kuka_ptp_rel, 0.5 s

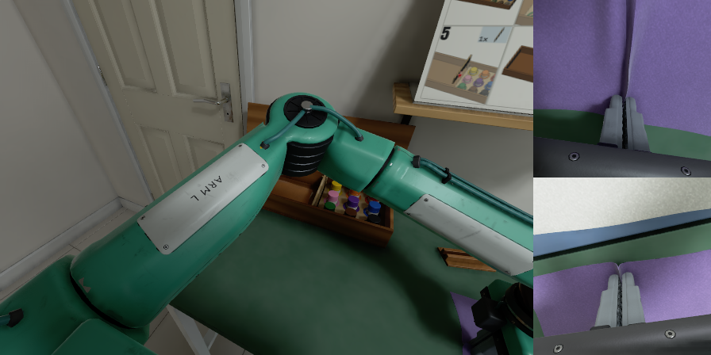R joints 121 98 -117 131 -91 95 -50, 363 -460 14, 1 0 -100, -100 9 -1, 2. L joints 108 -19 -103 86 109 -73 5, 381 -258 13, -1 -1 -100, -100 9 1, 2. Torso joints 455. Base. Head 22 36. Camera 134 30 462, 75 30 -59, 37 -93 0

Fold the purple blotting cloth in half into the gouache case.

R: PTP_REL {A1 3.78, A2 -2.07, A3 7.19, A4 -0.85, A5 7.68, A6 7.95, A7 1.62}
L: PTP_REL {A1 4.75, A2 1.68, A3 5.04, A4 -0.52, A5 4.19, A6 -4.65, A7 -1.44}
L: GRIP(0.7)
